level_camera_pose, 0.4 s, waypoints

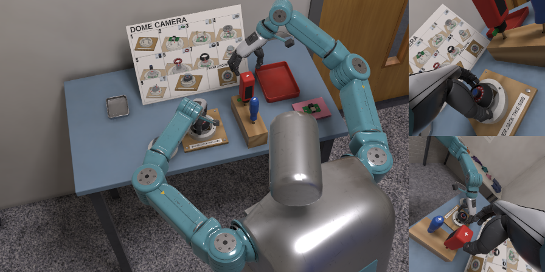R 94 1228 1161, 0 100 0, -96 0 -27, 56, tips 15 11 124, 23 82 126, 7 82 125. L -66 1432 1102, 0 100 2, -11 2 -99, 71, tips 15 -5 125, 24 -91 126, 6 -91 126. Base. Camera 1487, -3 81 59, 100 4 0
R524807540500600500404500473056t500500500i500500500m500500500 L484858526500600502489502401071t500500500i500500500m500500500 B500500500

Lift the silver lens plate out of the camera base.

Rt500499500 L484859526500600502489502401071t500501500i500501500
